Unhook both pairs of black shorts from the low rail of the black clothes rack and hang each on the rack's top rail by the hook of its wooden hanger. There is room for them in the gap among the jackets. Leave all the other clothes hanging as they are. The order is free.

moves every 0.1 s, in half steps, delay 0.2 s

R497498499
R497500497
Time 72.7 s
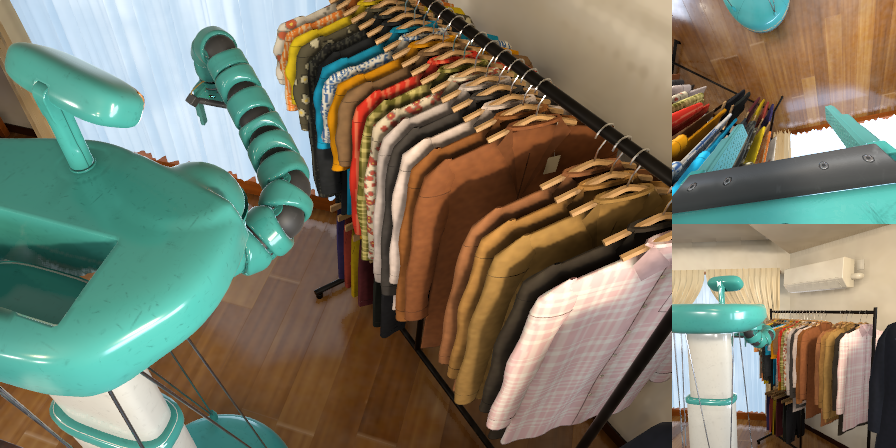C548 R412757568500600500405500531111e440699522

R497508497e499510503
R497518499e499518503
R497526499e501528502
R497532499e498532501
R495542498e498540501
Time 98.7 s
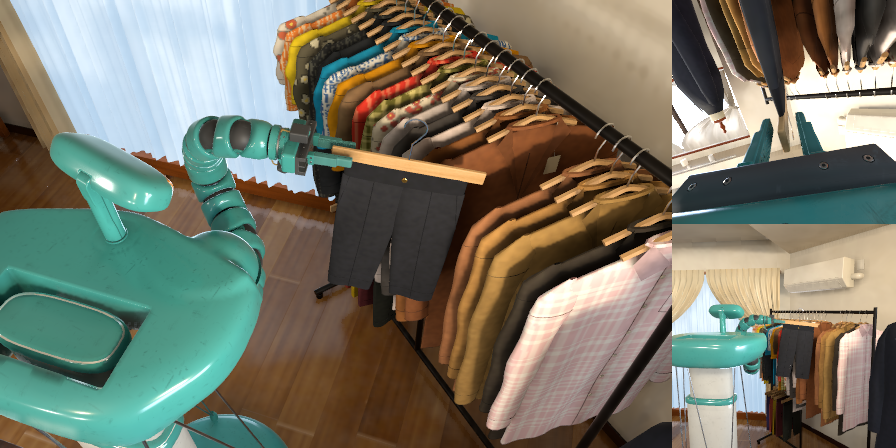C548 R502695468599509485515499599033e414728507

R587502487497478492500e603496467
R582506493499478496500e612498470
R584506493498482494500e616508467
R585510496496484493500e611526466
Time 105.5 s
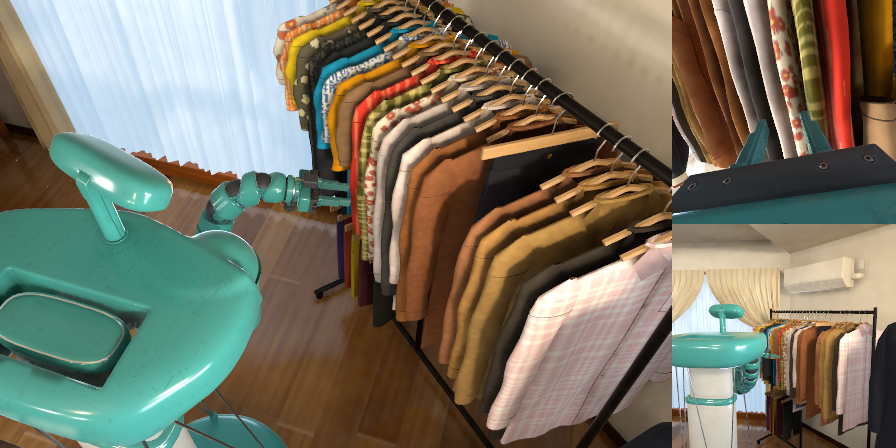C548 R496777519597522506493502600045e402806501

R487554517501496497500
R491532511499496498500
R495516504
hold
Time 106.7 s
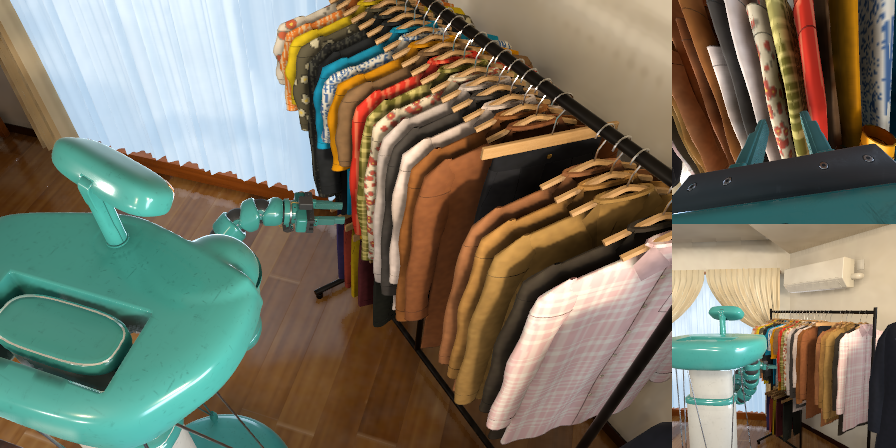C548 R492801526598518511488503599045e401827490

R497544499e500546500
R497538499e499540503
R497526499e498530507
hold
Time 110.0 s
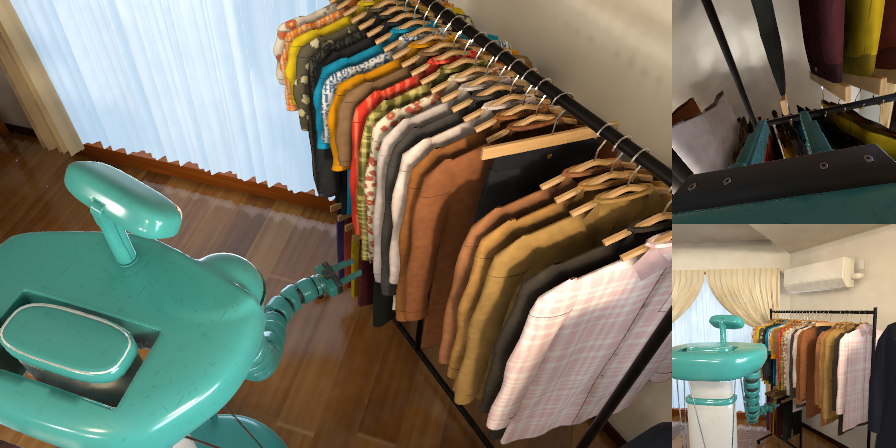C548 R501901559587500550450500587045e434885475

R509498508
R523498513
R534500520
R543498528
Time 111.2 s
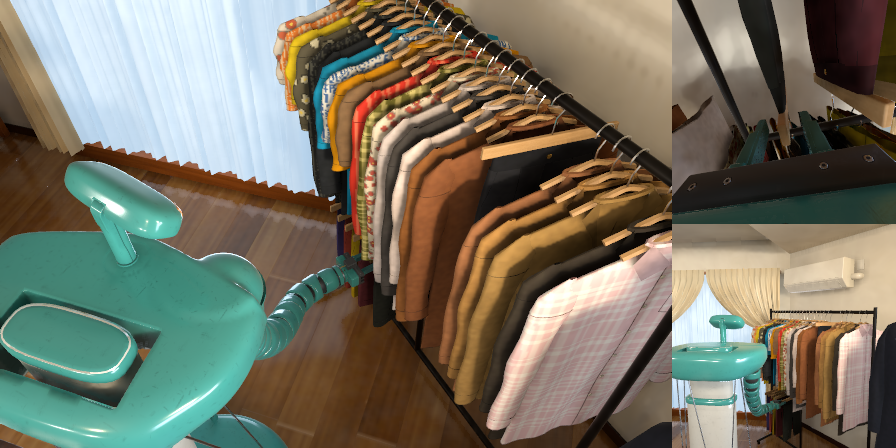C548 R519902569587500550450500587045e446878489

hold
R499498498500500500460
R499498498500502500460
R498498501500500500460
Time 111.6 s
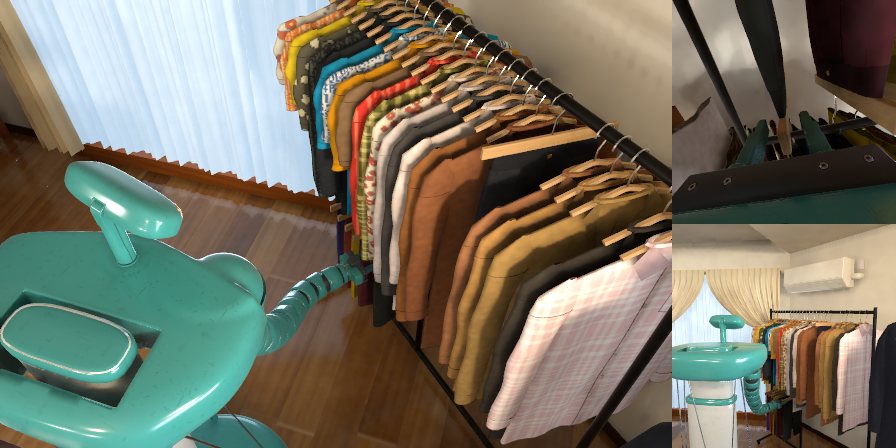C548 R521902570587500550450500587045e447877491

R498498501500500500500
R497498499500500500490
R499498498500500500490
R499498498500500500490
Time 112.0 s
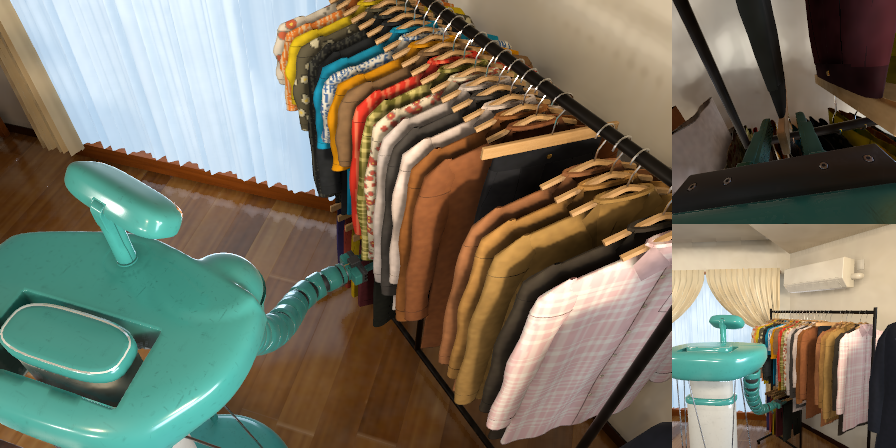C548 R521902571587501550450500587033e447877492

R499498498500500500490
hold
hold
hold
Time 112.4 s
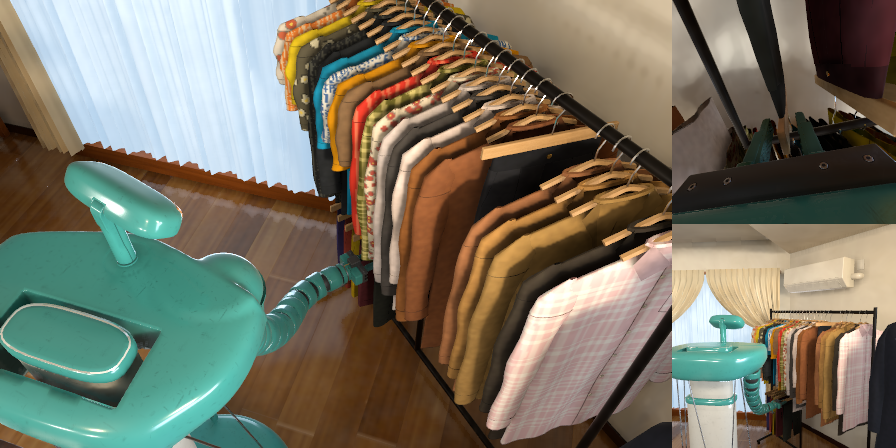C548 R521902571586501550450500586033e447877491

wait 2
R499490498502502499500
R500480500
R503468501
R510460503502500495500
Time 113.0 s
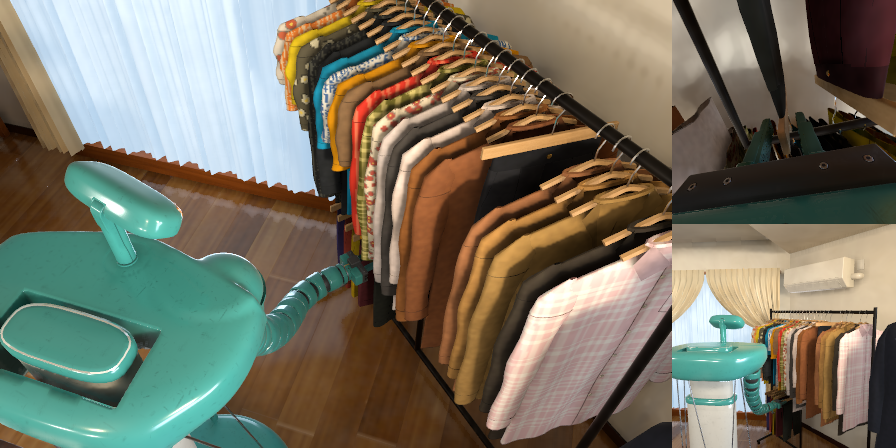C548 R521902571587501550450500587033e447877491

R516460505
R520468508501502496500
R521480512498500501500
R523490511497500503500
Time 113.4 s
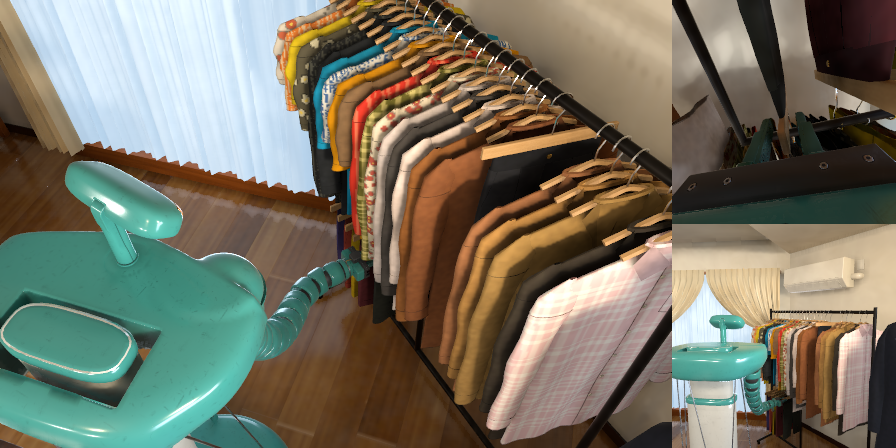C548 R523896571587502550450499587033e449876490

R518504509497500503500
R508516504496500508500
R494530494496500508500
R480540486496502506500
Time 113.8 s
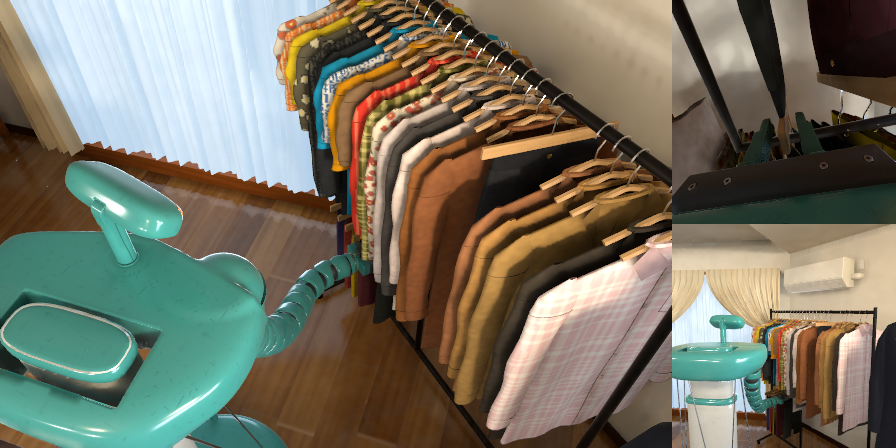C548 R527896575586509550450500587033e452873493

R466538480
R456530477502498499500
R450518472503498497500
R450510471502500495500
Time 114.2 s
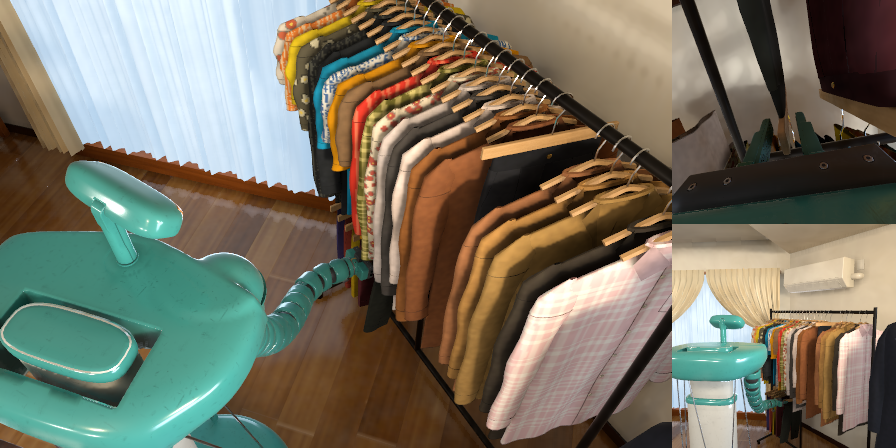C548 R524905572586516549451500587033e450875492

R445504468503502490500
R433498470505502490500
R416492470507502489500
R404492467506502492500
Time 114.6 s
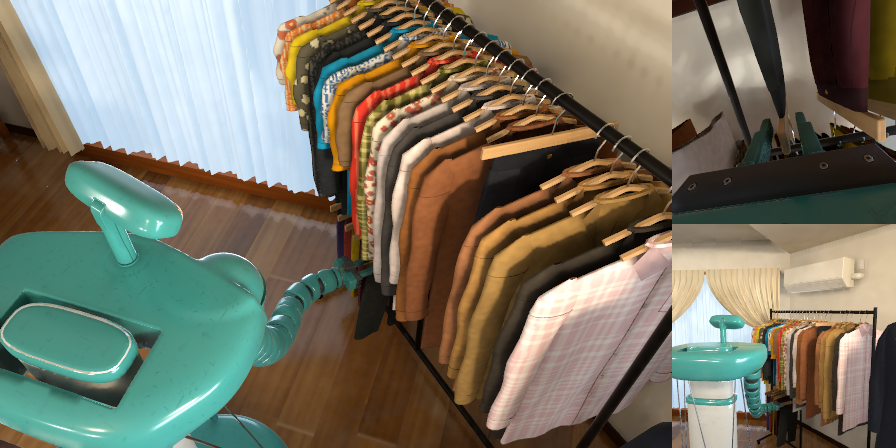C548 R514909566586514549451500587033e443880484

R400490466506504492500
R402484474506504494500
R415484480506504492500
R431488483504504494500e448500490
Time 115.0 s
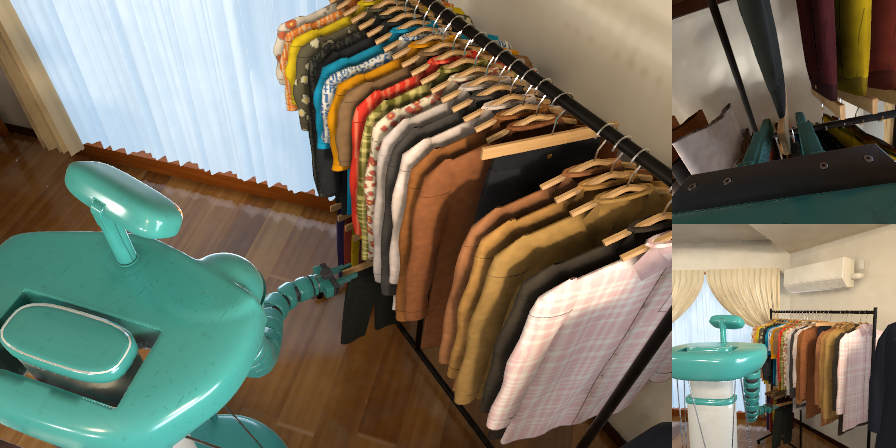C548 R495908559588510547453501588033e430884477

R454488488
R470492493
hold
hold
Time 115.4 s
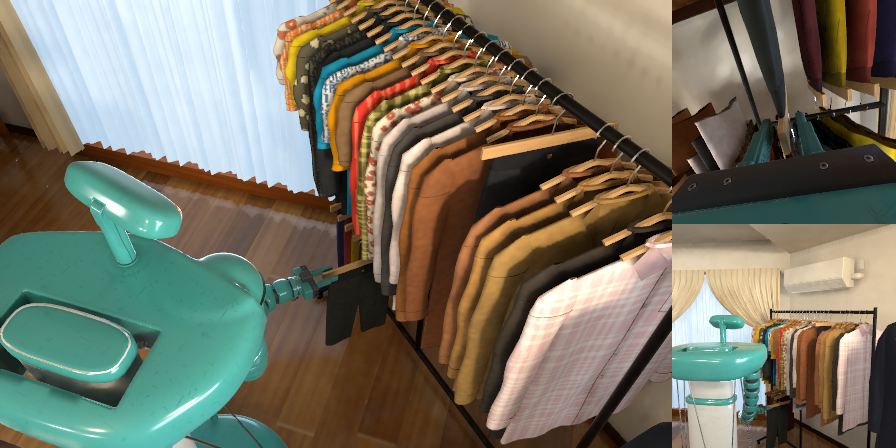C548 R481906556589508544456500590033e420884474

R497494499
R497494499502500495500
hold
R497494499502500495500
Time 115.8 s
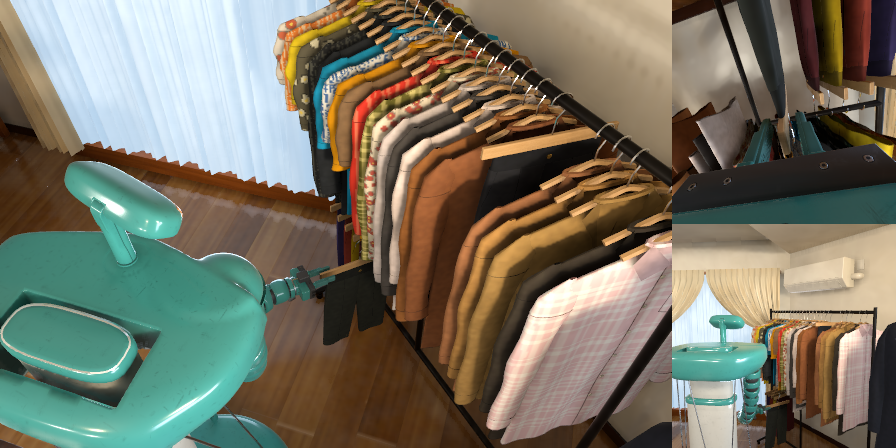C548 R479906555589508544455500590033e419884474

hold
R489494498
R477492495502502495500
R454486490
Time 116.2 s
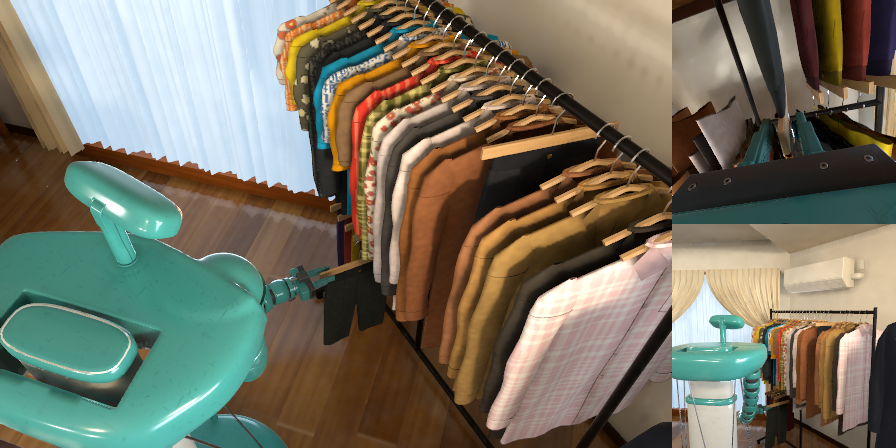C548 R479906555589507544455500590033e419884474

R435480484503504497500
R411472482503504497500
R392460482503504497500
R382448483506504498500
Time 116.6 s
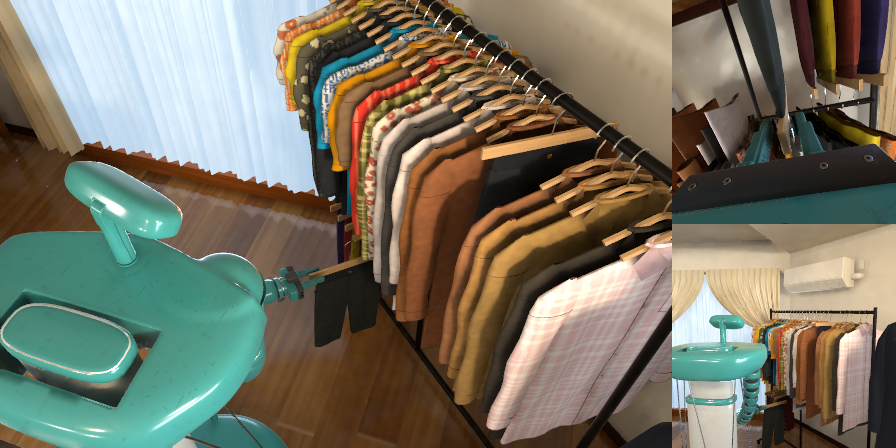C548 R468903553591508542458501591033e413883473

R383434485506504498500
R387422492
R391412495507502496500
R396404499507502496500e424448507
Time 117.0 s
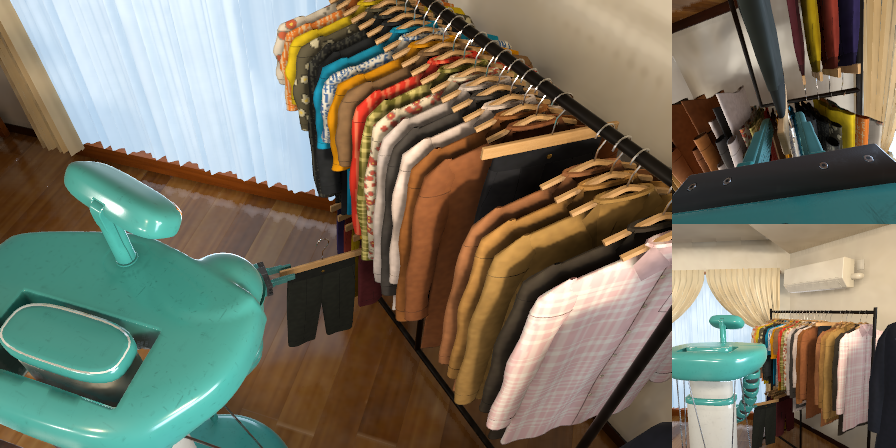C548 R444893549592509538462502592033e397878471

R403400499506500498500e427444504
R415392497e436446499
R427384495e445450500
R446376495508500491500e460456505
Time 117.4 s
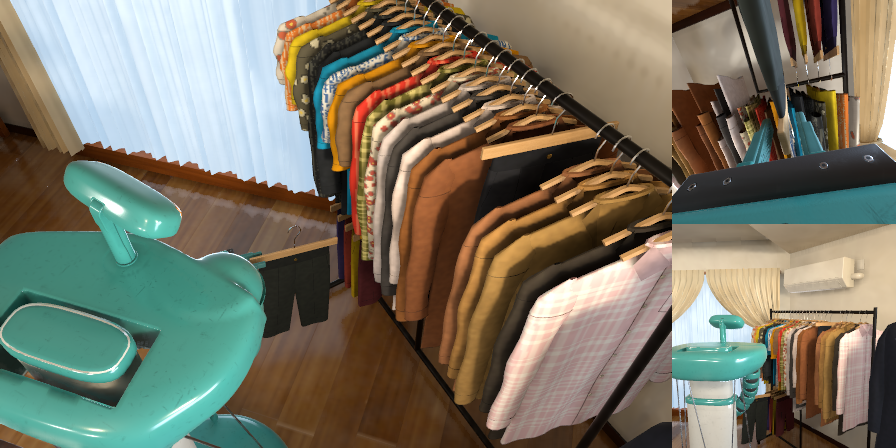C548 R423874548593510536463501593033e380867472

R466372495509500489500e466460505
R489366491508502487500
R504358486506504487500
R512356475508508487500
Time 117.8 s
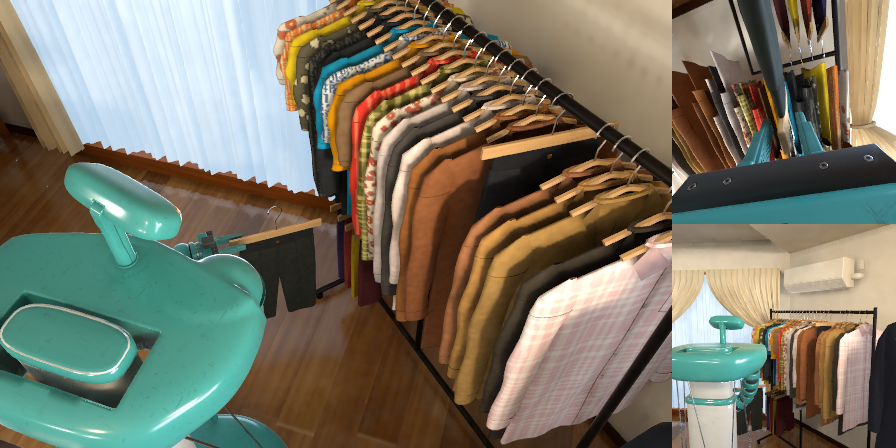C548 R413850547593507536464501593033e369855472

R519364464506512487500
R527368455507514489500
R531372449505516490500
R536376443506520492500
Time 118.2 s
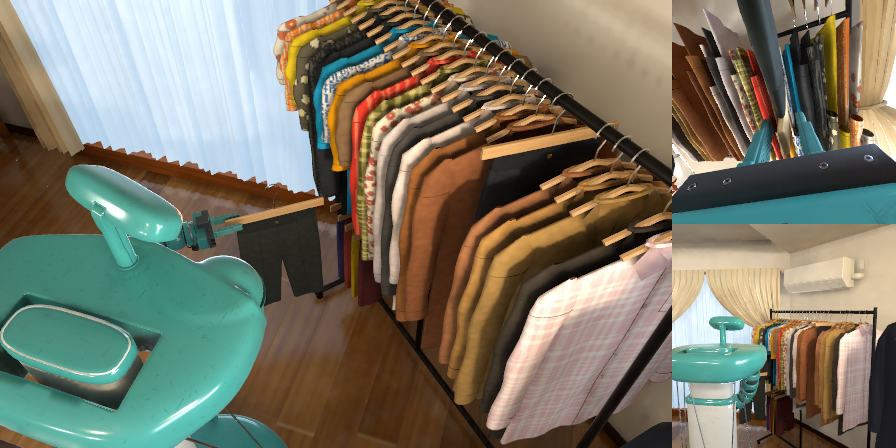C548 R416821541595502530470501595033e365845473

R539378440504522492500
R545380438504522494500
R546382438504522494500
R549384439503522497500
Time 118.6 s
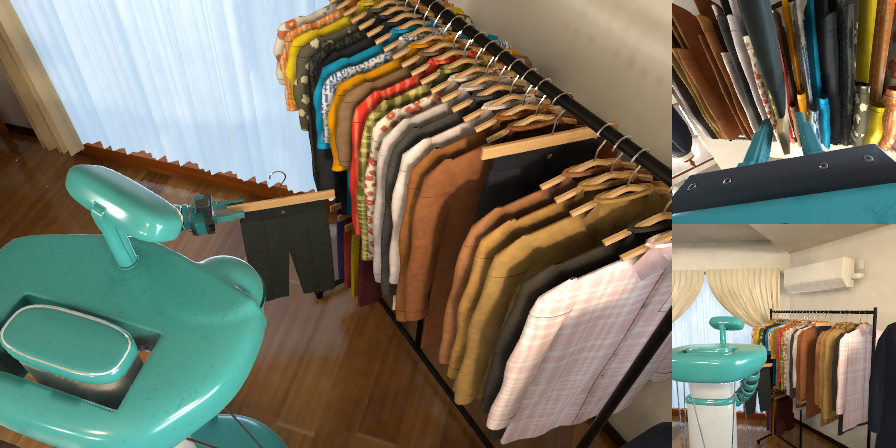C548 R425796530599500517483501599033e362834477

R553386438503522497500
R555386437502522495500
R557388436504520494500
R558392434503520497500
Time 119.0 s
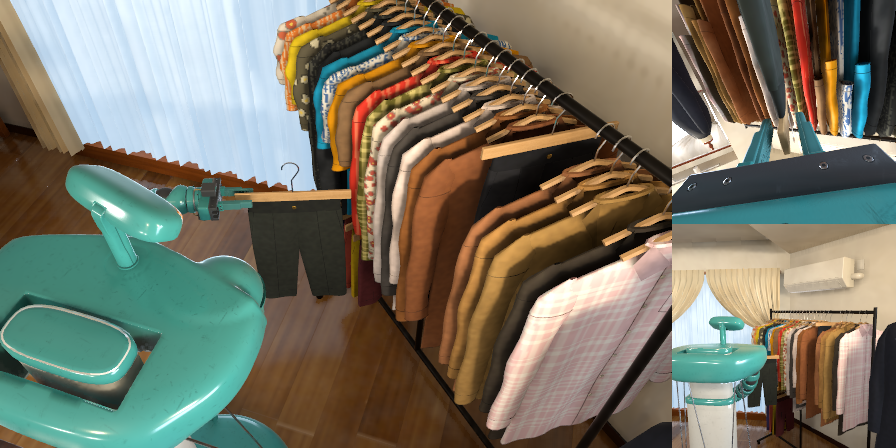C548 R435772517600502501499501600033e362819486

R559396431501520497500
R557398432502518495500
R554406435502516495500
R544424443501512497500
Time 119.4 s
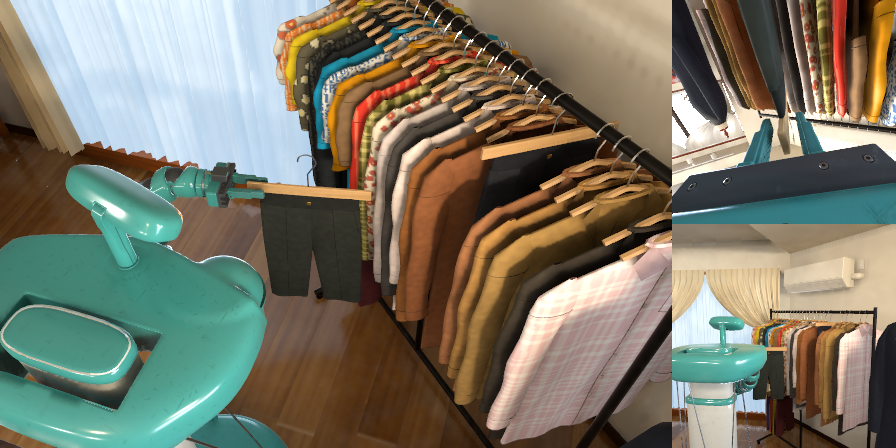C548 R448750503599502487513500599033e366801496

R537438454501508496500
R525458468502506493500
R514476480
R506484492
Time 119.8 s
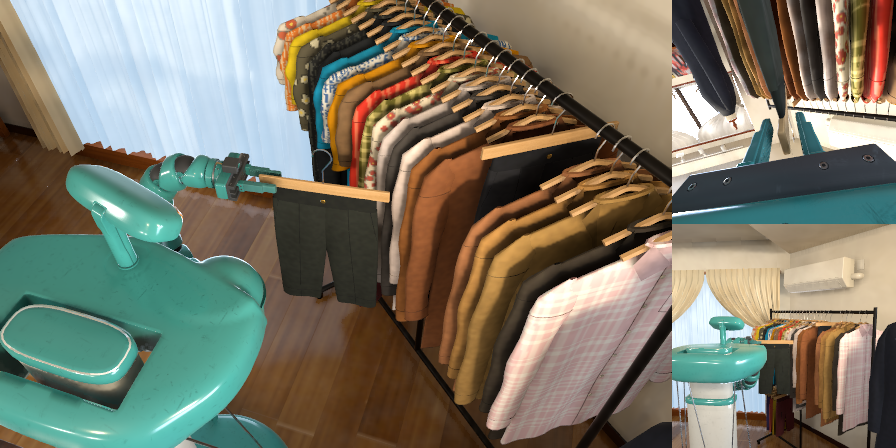C548 R458736492598502479521500598033e372786501

hold
hold
hold
R505490496498500494500
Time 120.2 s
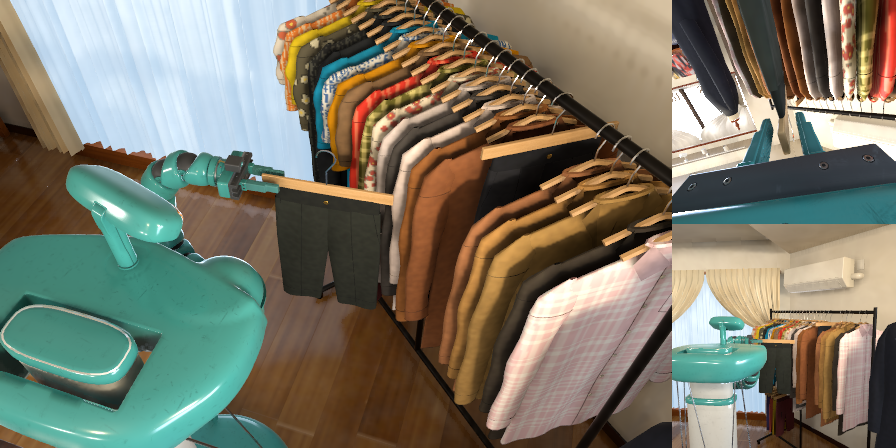C548 R459734490598504478522499598033e374783503

R511484490499502498500
R525468481499504496500e531472530
R536458475498506494500e545466540
R547448463500506500500e558442541
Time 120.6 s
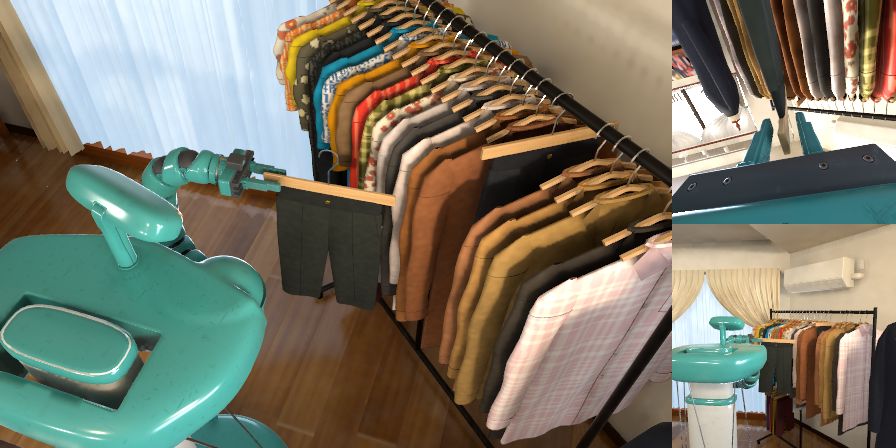C548 R461732489597504477523499597033e375780504

R556442453502506499500e565426531
R565444448501502497500
R569450449502498499500
R571462453501494504500
